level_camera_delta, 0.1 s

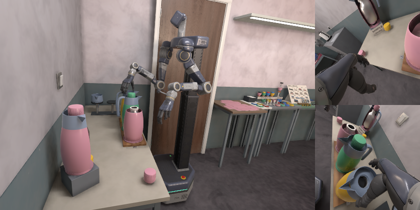R -223 334 1463, 5 100 1, -39 3 -92, 96, tips 15 -19 119, 21 112 120, 4 113 121, -13 113 118, -29 111 98. L 67 416 1042, 1 100 0, 45 -1 89, 67, tips 15 -6 124, 24 -87 125, 7 -87 125, -10 -41 65, -22 -39 59. Base. Camera 635, 2 29 96, 100 -8 0

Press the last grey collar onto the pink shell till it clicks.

R497476502500501500500t500498499i500502499m500502499r501502499l500502498 L500500500t500500500i500499500m500501500r500500500l500500500 B500500500
